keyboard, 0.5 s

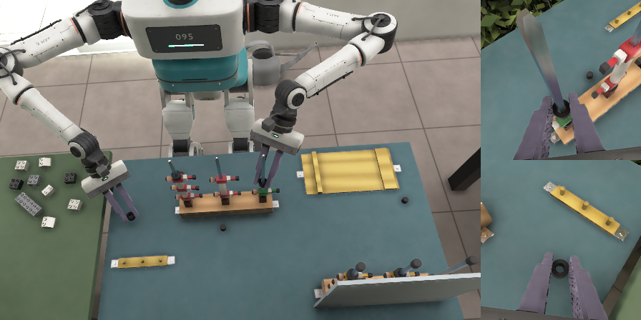R -388 1084 397, 33 79 -51, -84 0 -54, 23. L 20 949 441, -28 79 -55, -89 0 45, 23. Base. Camera 1835, -4 88 47, 100 4 0

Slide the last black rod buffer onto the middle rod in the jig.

R> d53 r66 w43 x23 L> f40 x23
